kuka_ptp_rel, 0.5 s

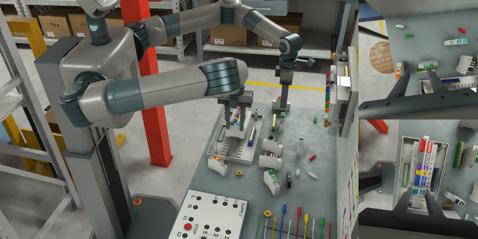R joints 105 -2 -116 99 -78 62 10, 499 108 88, -1 0 -100, 100 -9 -1, 44. L joints 95 39 -103 85 -86 81 42, 685 277 112, 0 0 -100, -5 -100 0, 58. Torso joints 769. Base. Camera 624 -988 977, -25 76 -61, 97 24 -9

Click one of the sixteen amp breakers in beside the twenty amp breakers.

R: PTP_REL {A1 -1.59, A2 -1.33, A3 -2.41, A4 -0.95, A5 -1.72, A6 -2.19, A7 0.77}
R: GRIP(31.0)
